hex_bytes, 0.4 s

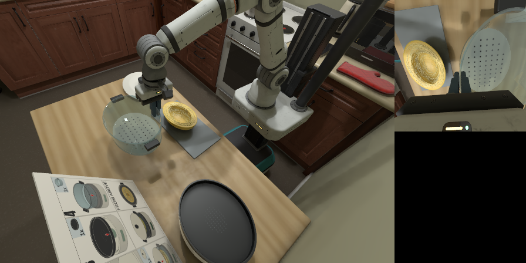R -116 494 455, -7 100 -5, -78 -9 -63, 4. Base. Camera 1499, 6 79 60, 100 -7 0

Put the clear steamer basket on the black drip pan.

BB5806576800800800FFF800800800
